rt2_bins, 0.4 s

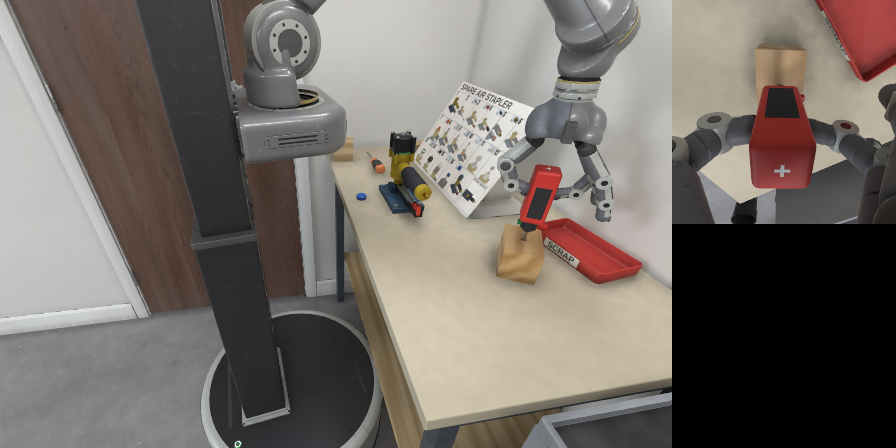R 490 -251 994, 3 -2 -100, 76 -65 3, 34, tips 0 -32 157, 30 95 176, 0 25 160, -30 94 176. Base. Camera -32 -681 1295, 22 81 -54, 96 -28 -1

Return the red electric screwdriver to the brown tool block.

0 128 128 127 128 128 128 211 128 106 139 128 128 128 128 161 152 128 128 128 128 128 128
